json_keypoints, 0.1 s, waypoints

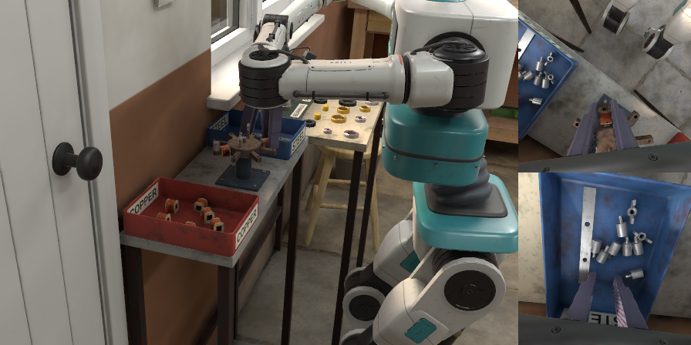R 480 -214 27, 20 -2 -98, 16 99 1, 30. L 389 -36 85, 0 1 -100, -62 79 0, 21. Base. Camera 212 1196 619, 14 -88 -44, -98 -18 4
{"right": {"points": [456.0, -211.5, 144.6, 475.6, -238.9, 26.8, 483.5, -189.9, 27.2]}, "left": {"points": [388.7, -36.6, 205.0, 376.7, -19.9, 85.1, 401.8, -51.8, 85.0]}, "base": [0.0, 0.0, 0.000]}

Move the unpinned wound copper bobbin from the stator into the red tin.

{"right": {"points": [456.0, -211.7, 143.8, 475.6, -238.8, 26.0, 483.3, -189.7, 26.4]}, "left": {"points": [362.2, -56.1, 205.0, 356.2, -48.1, 85.1, 368.5, -63.8, 85.0]}, "base": [0.7, 0.0, 0.000]}
